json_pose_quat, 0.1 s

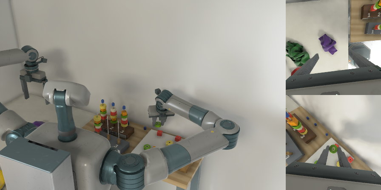R 657 -118 115, 43 27 -86, 53 -85 0, 35. L 446 495 229, 0 0 -100, 0 -100 0, 128. Base. Camera -693 -616 1090, 80 35 -49, 40 -91 1
{"right": {"position": [0.657, -0.118, 0.115], "rotation": [0.072, -0.927, -0.268, -0.250], "gripper": 0.035}, "left": {"position": [0.446, 0.495, 0.229], "rotation": [0.000, 1.000, 0.000, -0.001], "gripper": 0.128}, "base": [0.000, 0.000, 0.000]}

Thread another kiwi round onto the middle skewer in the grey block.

{"right": {"position": [0.625, -0.066, 0.144], "rotation": [0.055, -0.943, -0.207, -0.254], "gripper": 0.034}}
